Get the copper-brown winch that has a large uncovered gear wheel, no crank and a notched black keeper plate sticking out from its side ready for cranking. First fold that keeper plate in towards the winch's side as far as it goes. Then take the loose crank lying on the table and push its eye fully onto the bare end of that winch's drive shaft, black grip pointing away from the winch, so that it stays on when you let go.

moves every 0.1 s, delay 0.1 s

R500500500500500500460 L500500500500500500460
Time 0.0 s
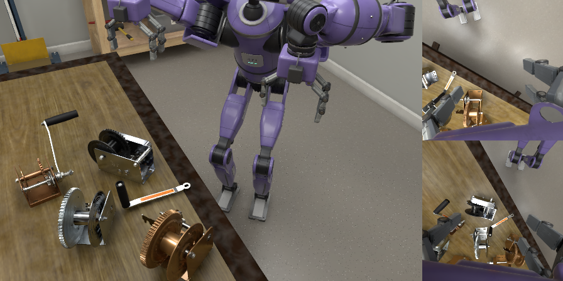C540 R445623501500600500595500468128e415593573 L552638448500600500595500468128e622596491

R500503493499501501460 L497503498498500501460
R501509483498503502460e501504488 L493509495496501502460
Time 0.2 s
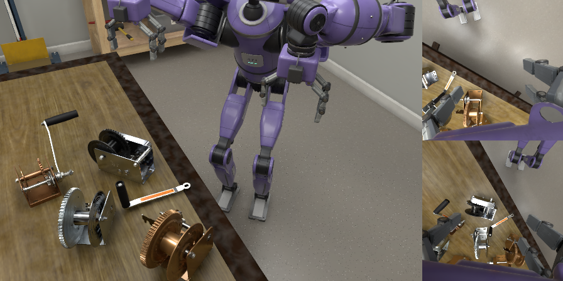C540 R445623500500600500595500468128e415593573 L552638448500600500595500468128e622596491

R502515470496505503500e503505481 L488516491493502503500
R502520458494507503460 L482521486489503505460
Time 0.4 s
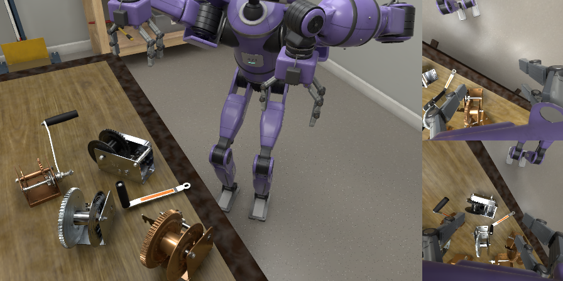C540 R445626496498600498594501465108e416594571 L550640447498600496594500467109e622597491

R503522453494508504460 L479524485487503506460
R504523452493508505460 L479525484486503507460
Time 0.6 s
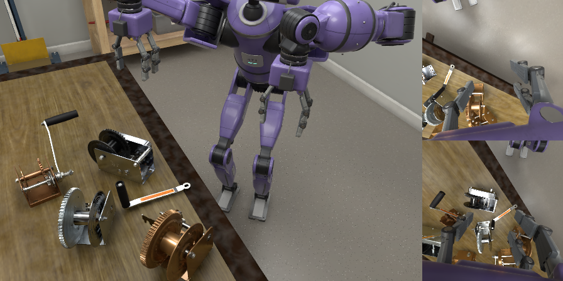C540 R445630486495600494591502460088e417595565 L545645444494599487594501465088e623598490

R504523452492508505460 L478525484486503507460
R503523452492508505460e514501472 L478526484486503507460
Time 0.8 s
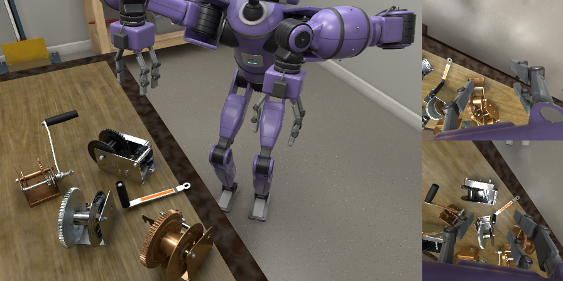C540 R446636475491599490589503454078e420595559 L541651440489597477593502463086e624600490

R502523452493508505470e516501471 L478526484486503507463
R503523452493508504500e517504470 L478526484486503507500
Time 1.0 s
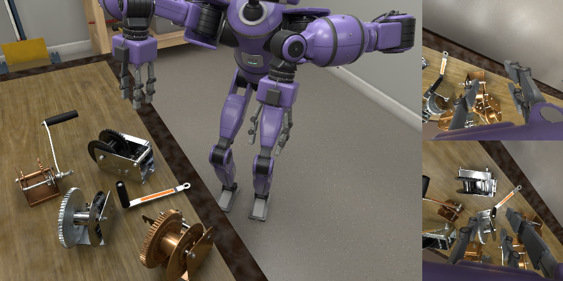C540 R447641465487598486585504448048e423596552 L536657437484593467592502460054e624603489

R503523452492508504500e518506469 L478525484486503508500
R502523452492508505500 L478526484486503508500
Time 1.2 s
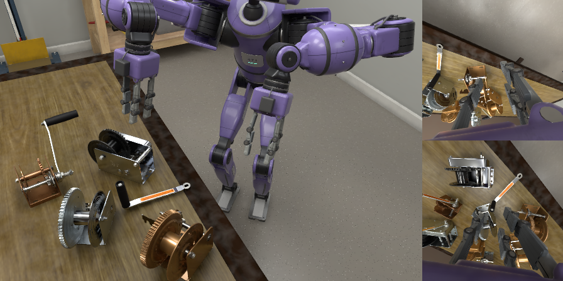C540 R447646454483597482582504443040e427596545 L531662433479588458591502458045e624605488

R503523452492508505500 L478525484485503507500
R503524452492508505500 L478526484486503507500e493512492
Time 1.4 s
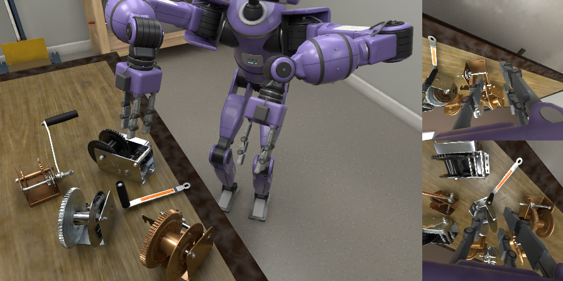C540 R448651444478595479578504437040e431598538 L526668430473582450590503456044e623608486

R503523451492508505500 L477525484486503507500
R503523452493508505500 L478525484486503507500
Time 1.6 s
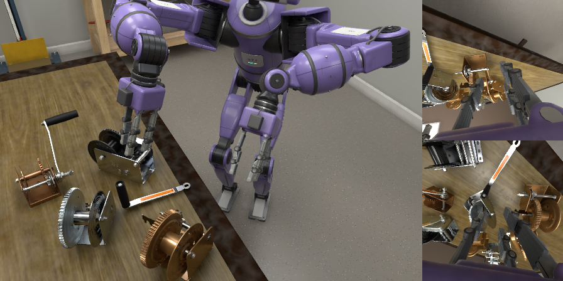C540 R448656433473593475574503433040e437601530 L521674426468575442589502454044e621610484

R502524453493508505500 L477527484486504507500
R501526453492508505500 L476527481487503506500
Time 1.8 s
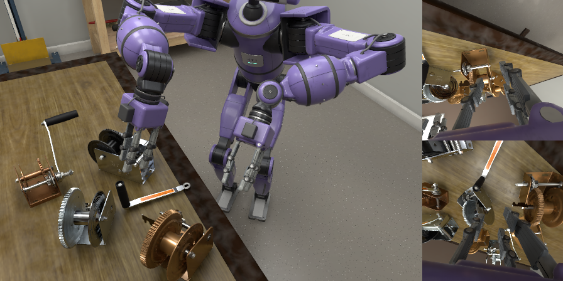C540 R449661423469591473569503428040e444605522 L516679422463567436587502451044e619614482

R496530457493506504500 L476527478489502505500
R491535464495504503500 L478526475492502504500
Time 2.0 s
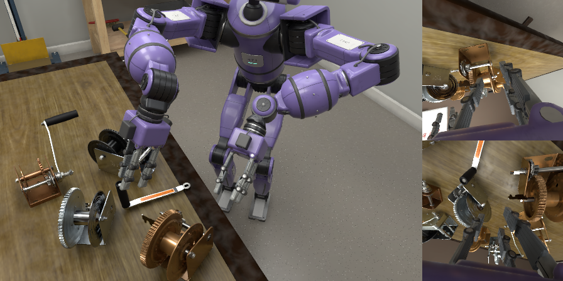C540 R449667413464589471565501424040e452611515 L511685418459559431586500449044e615621479

R488534474497503502500 L482521477495501503500
R489527484 L488514482497501502500
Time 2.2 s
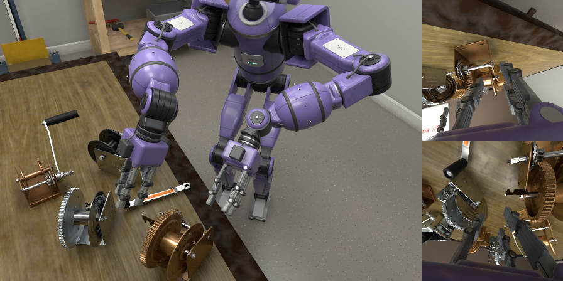C540 R447676406462588470563500422040e460618509 L506691413456555429585500448044e611627476

R493516492 L494507489
R497505497 L498502496
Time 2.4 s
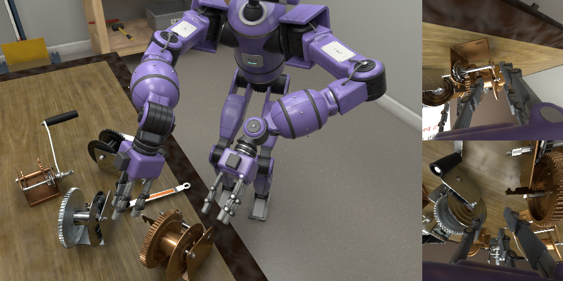C540 R444681403462587470562500421040e464625506 L504694409455553428585500447044e608630475

hold
R499499500499500501500
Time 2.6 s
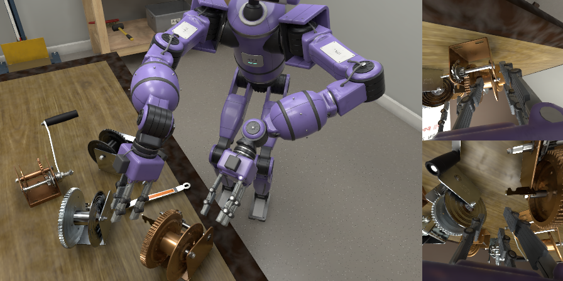C540 R444682403461587469562500422040e465626506 L503694409455553428585500447044e607631474

hold
hold
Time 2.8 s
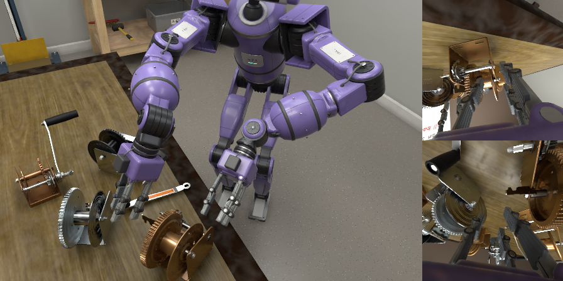C540 R444682403461587469562500422040e465626506 L504694409455553428585500447044e607631474

R500501500 L500500499
R501509500 L498503496
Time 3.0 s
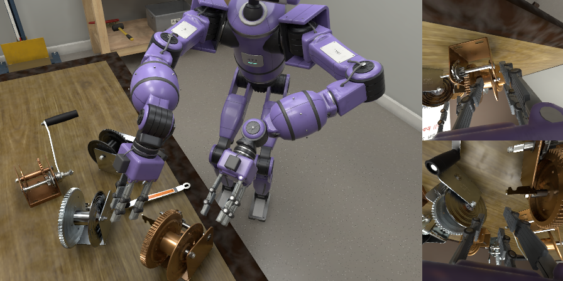C540 R444682403461586469562500422040e464626506 L504694409455553428585500447044e607631474

R501517500 L495506492
R502521503 L493508489
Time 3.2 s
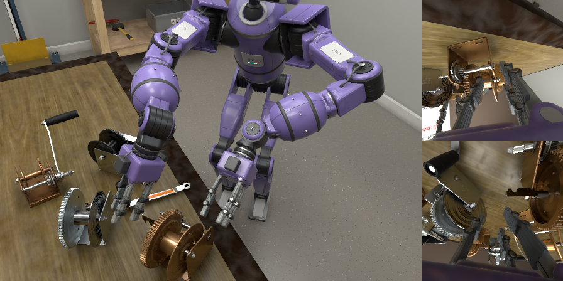C540 R444684403461586469562500422040e464626506 L503695408455553428585500447044e607632474

R504518507 L493508488e489504497
R507510511 L493509489e488504497
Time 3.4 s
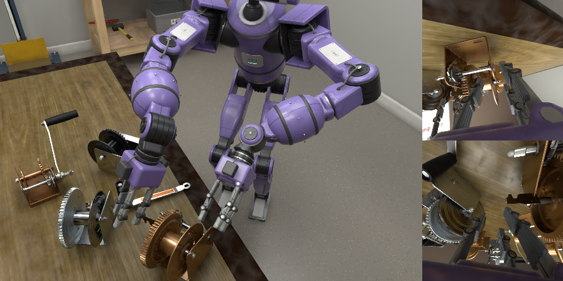C540 R445689404461586469562500422040e463628506 L501697405455553428585500447044e605633473

R510503513 L493508489e488504497
R513502513e489486508 L494509489
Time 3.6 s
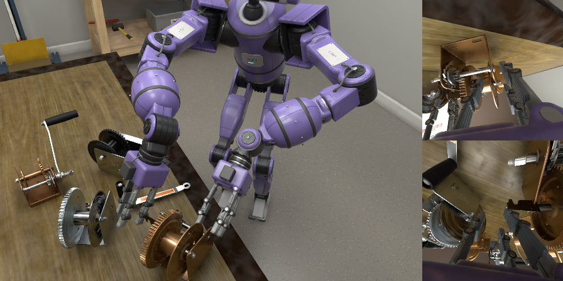C540 R447690406460586468562500422039e459627508 L500698403455553428585500447044e602634473

R515502512e494487505 L493509488
R516501508e499494501 L493509488
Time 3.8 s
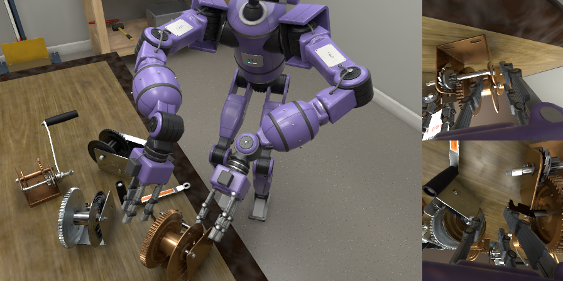C540 R450690409461586468562499422040e457624510 L498700400455553428585500447044e599635472

R517501504 L493509489
R516500500 L494507490
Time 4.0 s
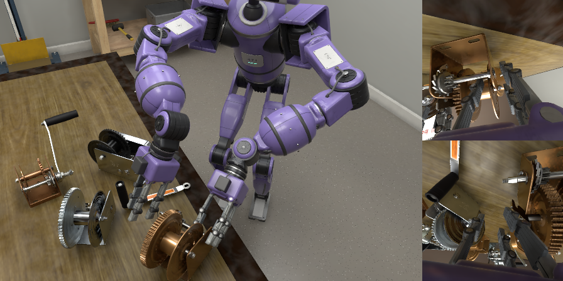C540 R453691410460586468562500422039e456622510 L497702397455553428585500447044e596636472

R514500499 L495506492
R511500498
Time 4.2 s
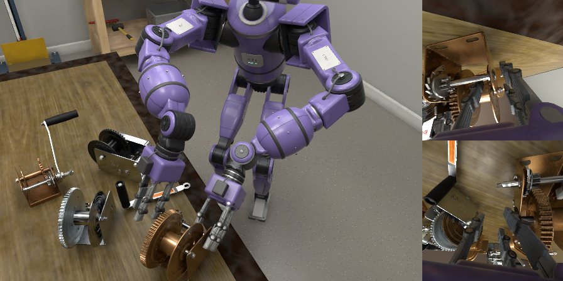C540 R456691410461586469562500422039e457622510 L495704395455553428585500447044e594638471

R509500497
L500500500
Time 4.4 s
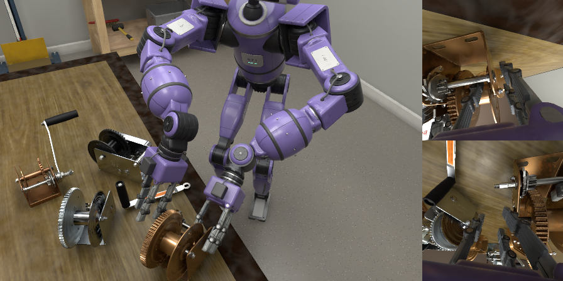C540 R457691410460586469562500421038e459622509 L495704395455553428585500447044e593638471

R507499499
R505500500
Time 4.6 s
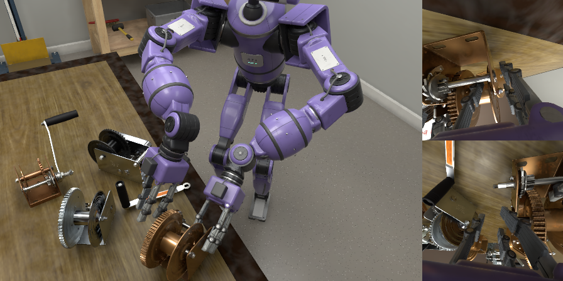C540 R458691410460586469562500421038e460622509 L495704394455553428585500447044e593638471

hold
R504499500 L501499500500499500460
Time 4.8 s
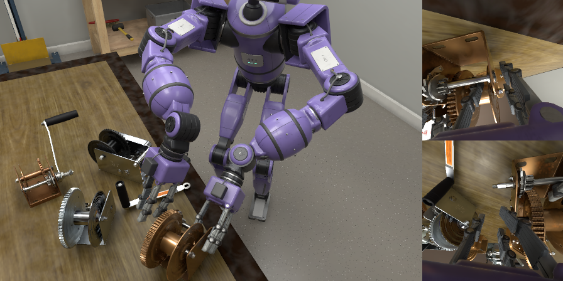C540 R458690410460586469562500421038e460622509 L495705394455553428585500447044e593638471

R500495502 L501500500500499500460
R497490506501499499500 L500500500500500500460
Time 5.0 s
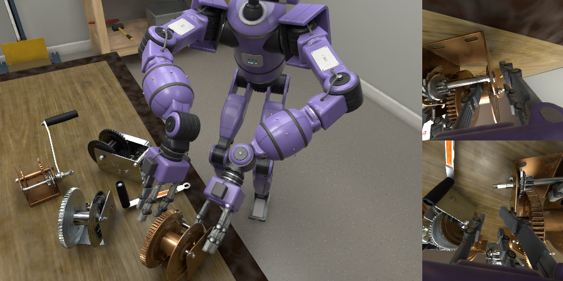C540 R458690410460586469562500421037e460622509 L495704394456553428586500448044e593638471

R496488514502501496500
R497490523504503493500
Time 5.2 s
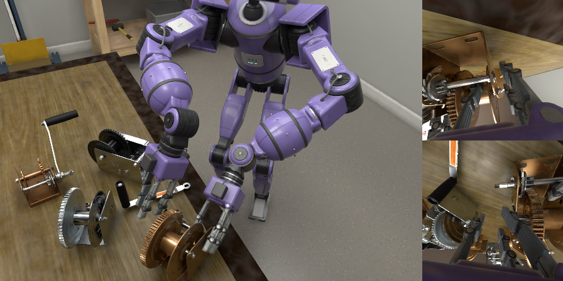C540 R458688412461587469562500422039e458621510 L495705394456553428585500448043e593639471

R501495528506504492500 L499500501500500500461
R506499529506505490500
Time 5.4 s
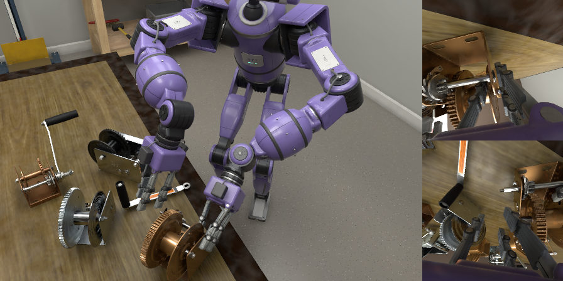C540 R458686417466590473560499420040e453618512 L495704395456553428585500448021e593638471

R509501530507505490500
R508501530507505490500 L501500499500499500500
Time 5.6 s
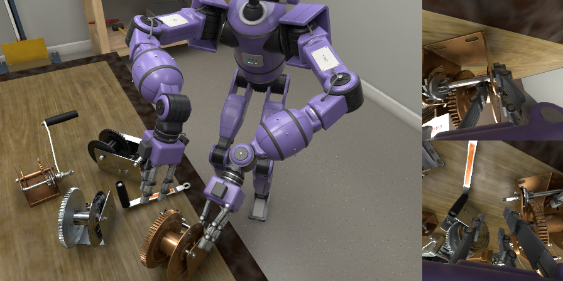C540 R459686424472593478557498418040e449616515 L495704395454553428585500447020e593639471

R508502530507505489500 L502500499500502500500
R508503531507505489500 L502500500500505500500
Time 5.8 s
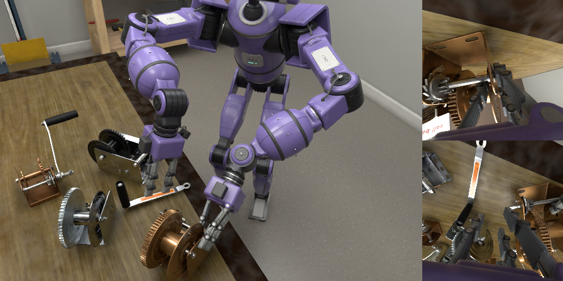C540 R461686430478596484554498416040e445616517 L495704395454553429584500446020e593639471

R508507532508505489500 L503500500500508500500
R509511532508505490500e484502512 L503500501500511500500
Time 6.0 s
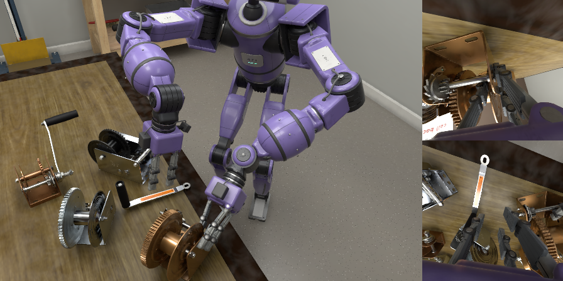C540 R462687435484598488552498414040e441615520 L494704395452553430583500444019e594638471

R508518530506504491500e484503512 L503500503500514500500
R508523527505503492500 L503500504500516499500
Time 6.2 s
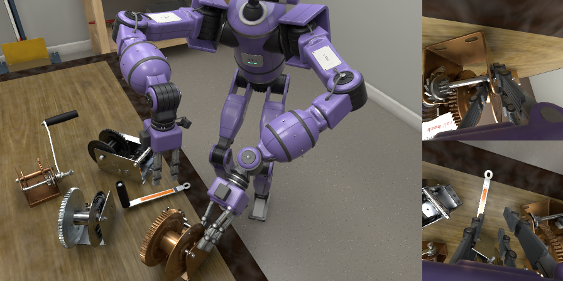C540 R465690444492600495548499412040e437616523 L495704394447553434578501437020e595637472

R506528523504503494500 L503501505500518499500e508491502
R505531518503502496500 L503501506499518500500e503488501
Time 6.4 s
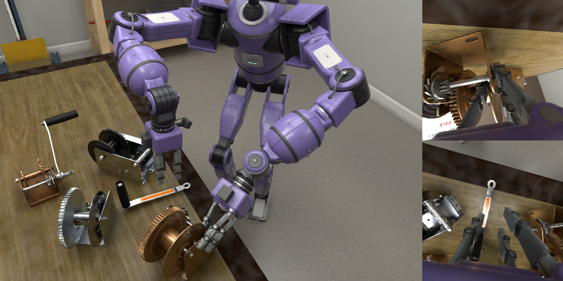C540 R466695449498600498546499411040e434617526 L495704394440553440571501430020e596635472

R505532513 L504501506499518500500
R503530510 L504500506499519499500
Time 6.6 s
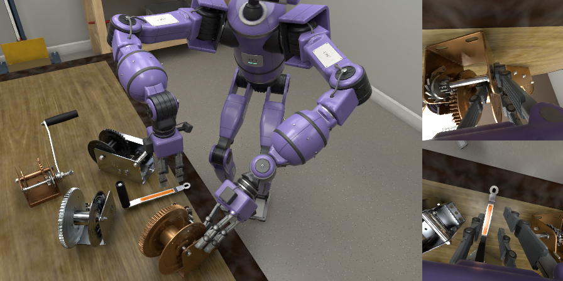C540 R468703453500600500545500411040e432620527 L495704395434553447563502423020e597633472

R502523506 L505500506498519499500
R501516504 L506500506498518499500e487489499
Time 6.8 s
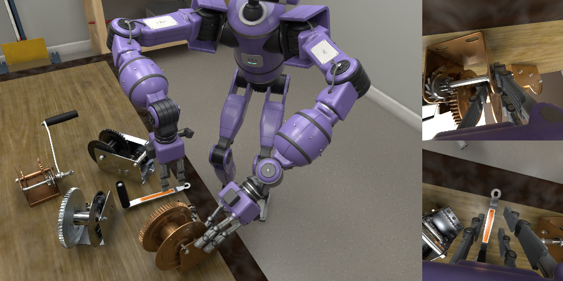C540 R468709455500600500545500411040e431623527 L495704395428553455554502416020e594629472

R502507503 L506500506498517499500e487491500
R501501502 L506500505498516499500
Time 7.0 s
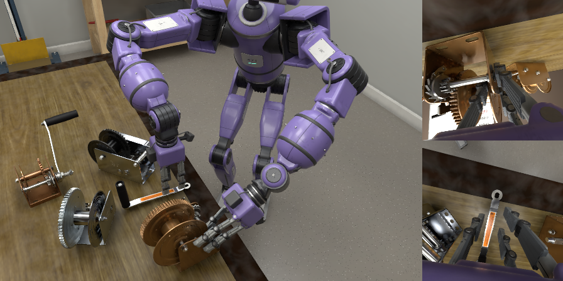C540 R468712455500600500545500411040e431625527 L496704396424553463545502411020e592627472

L505500505498514499500
L505500504498511499500
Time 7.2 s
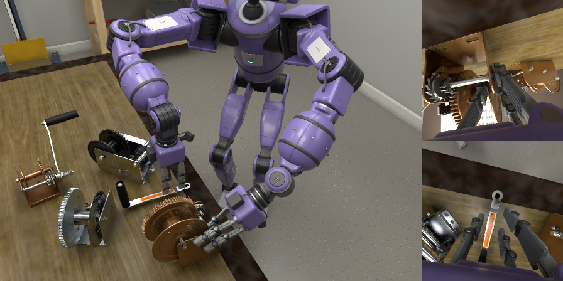C540 R468712455500600500545500411040e431625527 L496704396421553469537501407020e588626472

L505500503499508499500
hold
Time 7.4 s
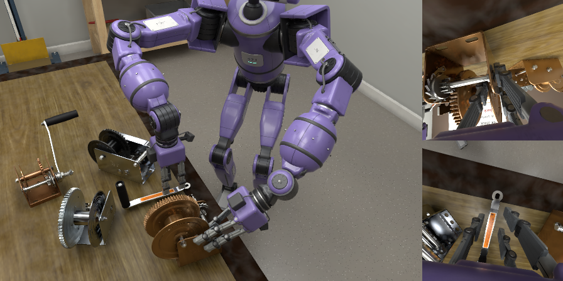C540 R468712455500600500545500411040e431625527 L497704397419553474532501405020e587626472

hold
R500507500 L503500502499503500500
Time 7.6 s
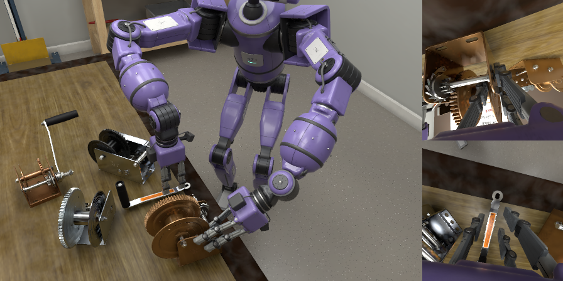C540 R468712455500600500545500411040e431625527 L497704397419553474531501405020e587626472

R500514500
R501517501500501500500
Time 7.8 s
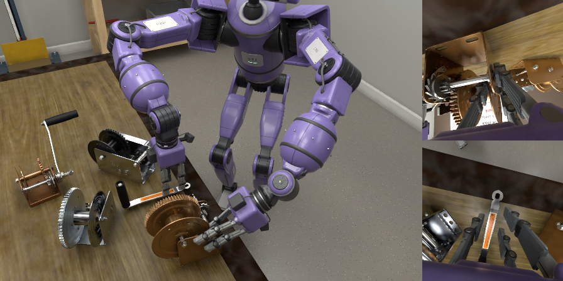C540 R468714455500600500545500411040e431625527 L497704397419553474531501405020e587626472

R501516501
R501513500
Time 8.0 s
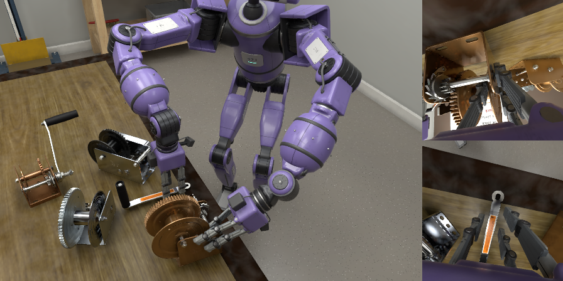C540 R468718456500600500544500410040e431627526 L497704397419553474531501405020e587626472

R500510500
R500505500
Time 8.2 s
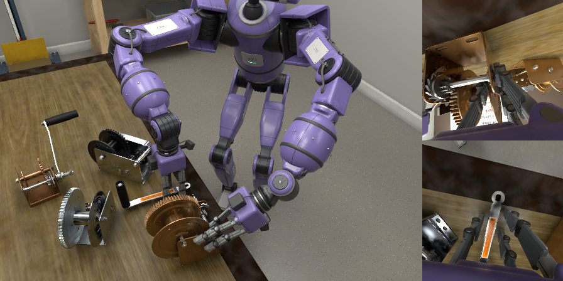C540 R468721455500600500544500410040e431629525 L497704397419553474531501405020e587626472

hold
hold
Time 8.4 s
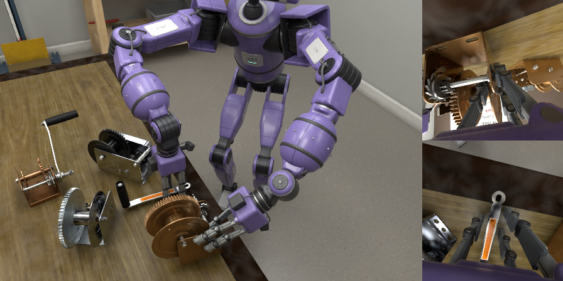C540 R468721455500600500544500410040e431630525 L497704397419553474531501405020e587626472

R501500500500500500460
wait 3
R500500501
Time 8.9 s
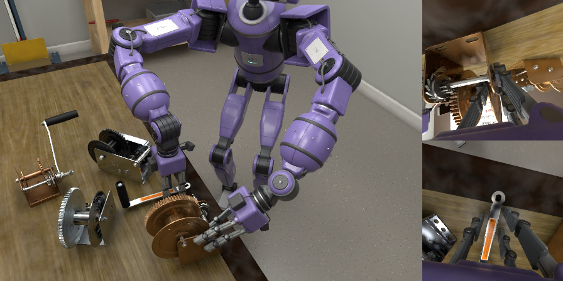C540 R468721455500600500544500410038e431630525 L497704397419553474531501405020e587626472

hold
hold
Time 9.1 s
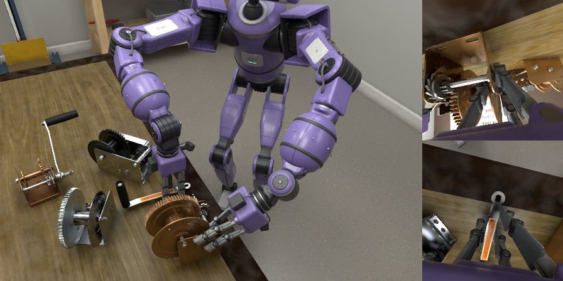C540 R468721455500600500544500410021e431630525 L497704397419553474531501405020e587626472

hold
R500496500
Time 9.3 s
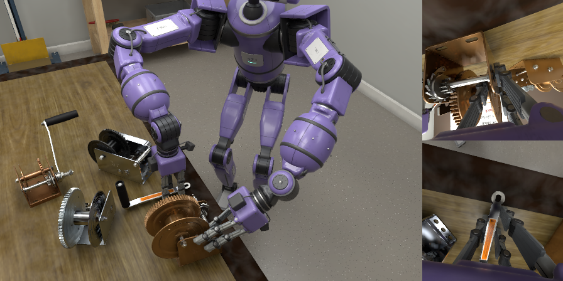C540 R468721455500600500544500410021e431630525 L497704397419553474531501405020e587626472

R500490500
R500485499
